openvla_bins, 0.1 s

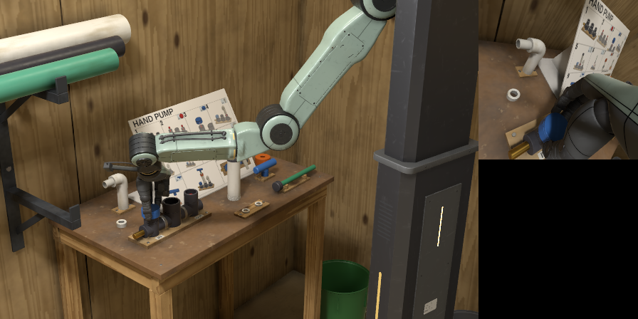R -245 136 2027, 0 92 40, 11 -40 91, 44, tips 20 23 149, 31 87 150, 8 86 150, -14 51 67. Base. Camera 1801, 0 -92 -40

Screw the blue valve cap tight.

128 128 128 128 143 135 64 128 128 128 128 128 128 128 128 128 128 128 128 128 128 128
